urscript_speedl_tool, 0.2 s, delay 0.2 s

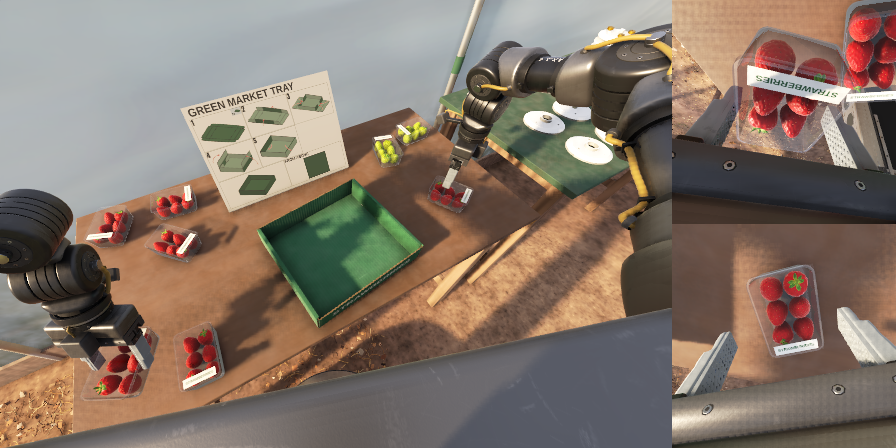R 334 543 564, 0 100 0, 53 0 85, 98. L -385 541 80, 1 92 -40, 100 0 3, 78. Base. Camera 659, 0 82 58, 100 0 0

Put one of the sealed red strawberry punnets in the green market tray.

speedl(in_tool([0.000, 0.000, 0.000, 0.00, 0.00, 0.00]), a=5) # right
rq_move(28) # right
speedl(in_tool([0.156, 0.204, -0.087, -0.15, -0.01, -0.36]), a=5) # left
rq_move(80) # left
set_base([0.000, 0.000, 0.00])
